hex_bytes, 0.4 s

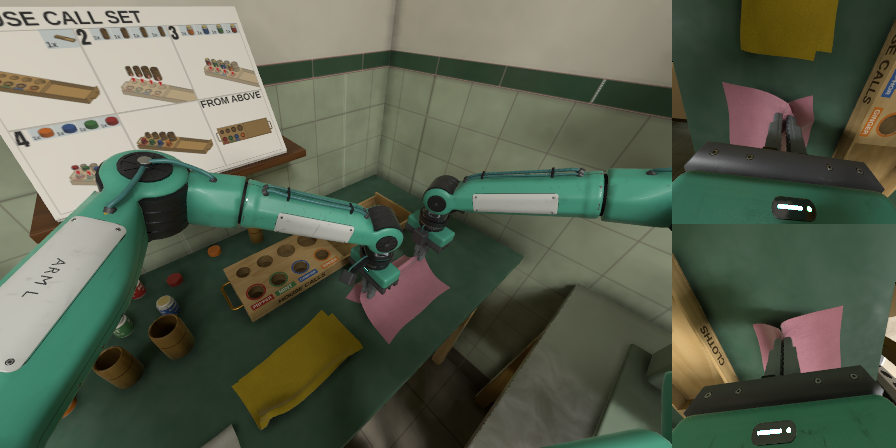R 232 531 493, -3 100 5, 59 6 -80, 2. L 79 532 374, -3 100 3, -60 -4 80, 8. Base. Head -8 40. Camera 1415, 0 65 76, 100 0 0

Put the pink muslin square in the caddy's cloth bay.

83D74D67D8EB7F8802F3A7C88B96807188037FBF4A800800800800800
